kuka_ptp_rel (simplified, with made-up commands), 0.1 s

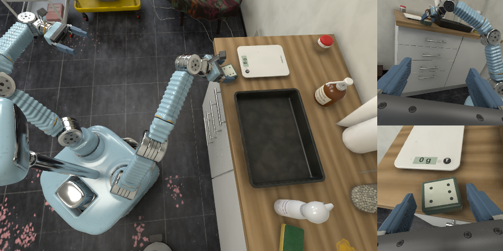R joints -19 29 3 52 120 -66 48, 697 -248 954, 72 -38 -58, -47 -88 0, 86. L joints -15 -9 -47 95 61 100 83, 384 317 949, 34 -94 -7, -94 -34 7, 94. Torso joints 238. Camera 186 -409 1672, 28 16 -95, 64 -77 6

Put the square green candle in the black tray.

R: PTP_REL {A1 0.51, A2 0.41, A3 -0.05, A4 0.05, A5 0.03, A6 0.70, A7 0.12}
